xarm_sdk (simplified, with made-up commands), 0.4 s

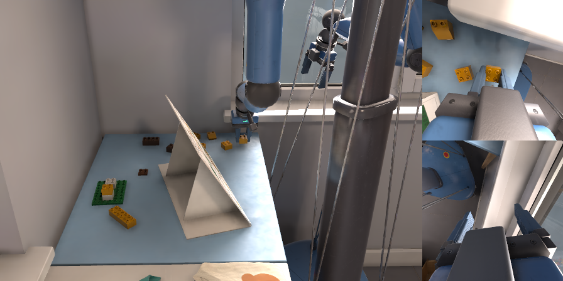R 261 -173 993, 24 6 -97, 97 -7 23, 94. L 355 71 773, 26 -13 -96, -46 -89 0, 31. Base. Camera -887 974 1570, 75 -46 -47, -53 -85 -1
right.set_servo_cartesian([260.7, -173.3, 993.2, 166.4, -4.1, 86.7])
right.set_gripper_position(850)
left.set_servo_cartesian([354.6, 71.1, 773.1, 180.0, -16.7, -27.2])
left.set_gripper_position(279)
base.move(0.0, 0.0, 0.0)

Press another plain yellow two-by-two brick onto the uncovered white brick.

left.set_servo_cartesian([374.9, 115.1, 801.2, 185.7, -9.2, -35.7])
left.set_gripper_position(189)
base.move(-0.1, 0.0, 0.0)
